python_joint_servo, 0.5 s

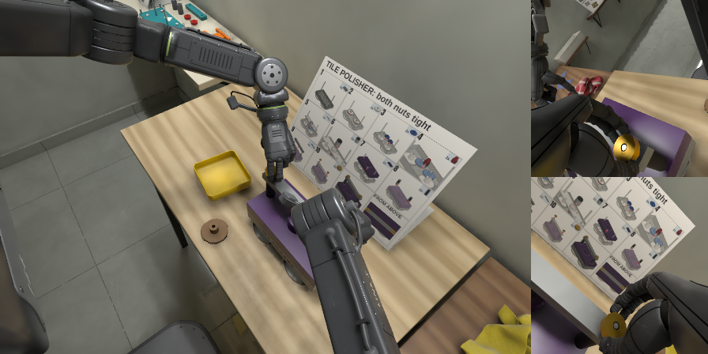R joints 39 33 -71 100 15 -70 68, 500 -97 171, -4 0 -100, 100 2 -4, 27, tips 12 19 105, 20 59 106, 5 59 106, -8 35 49, -18 35 45. L joints 59 29 -83 64 107 -67 -93, 502 114 170, 2 1 -100, 42 91 1, 27, tips 12 -20 104, 21 -59 105, 5 -59 105, -8 -35 48, -18 -34 43. Torso joints 941. Base. Camera 213 -239 724, 38 49 -79, 80 -60 0
right.servo_j([0.686, 0.573, -1.245, 1.739, 0.267, -1.218, 1.181])
right.gripper.move(0.027)
right.move_thumb(0.012, 0.019, 0.105)
right.move_index(0.020, 0.059, 0.106)
right.move_middle(0.005, 0.059, 0.106)
right.move_ring(-0.008, 0.035, 0.049)
right.move_little(-0.018, 0.035, 0.045)
left.servo_j([1.022, 0.511, -1.446, 1.114, 1.873, -1.164, -1.631])
left.gripper.move(0.027)
left.move_thumb(0.012, -0.020, 0.104)
left.move_index(0.021, -0.059, 0.105)
left.move_middle(0.005, -0.059, 0.105)
left.move_ring(-0.008, -0.035, 0.048)
left.move_little(-0.018, -0.034, 0.043)
torso.move(0.941)
base.move(0.000, 0.000, 0.000)

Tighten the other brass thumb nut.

right.servo_j([0.980, 0.690, -1.522, 1.519, 1.363, -0.637, -0.336])
right.gripper.move(0.036)
right.move_thumb(0.012, 0.014, 0.105)
right.move_index(0.020, 0.064, 0.106)
right.move_middle(0.005, 0.064, 0.106)
right.move_ring(-0.008, 0.033, 0.053)
right.move_little(-0.018, 0.033, 0.049)
left.servo_j([0.883, 0.761, -1.443, 1.636, 0.983, -0.608, 0.064])
left.gripper.move(0.036)
left.move_thumb(0.012, -0.014, 0.104)
left.move_index(0.020, -0.064, 0.105)
left.move_middle(0.005, -0.063, 0.105)
left.move_ring(-0.008, -0.034, 0.052)
left.move_little(-0.018, -0.033, 0.048)
